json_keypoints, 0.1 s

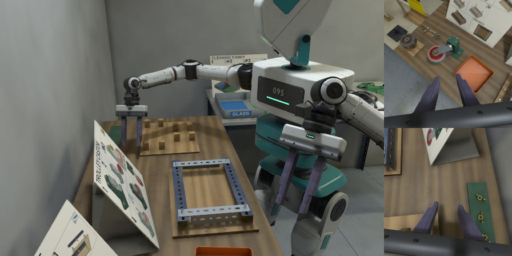R 494 -493 73, 24 28 -93, 74 -68 -1, 51. L 504 364 270, 49 13 -86, 26 -97 0, 43. Base. Camera 1032 738 728, -52 -75 -41, -82 58 -2
{"right": {"points": [464.8, -526.4, 184.4, 467.7, -468.7, 73.4, 519.6, -516.5, 72.4]}, "left": {"points": [445.8, 348.5, 374.1, 512.0, 333.8, 270.3, 495.9, 394.2, 270.3]}, "base": [0.0, 0.0, 0.000]}

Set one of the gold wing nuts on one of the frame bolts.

{"right": {"points": [505.7, -535.1, 176.0, 527.3, -478.7, 66.5, 566.6, -537.2, 66.8]}, "left": {"points": [446.1, 348.6, 374.0, 512.3, 333.8, 270.2, 496.2, 394.3, 270.2]}, "base": [-0.1, 0.0, 0.000]}
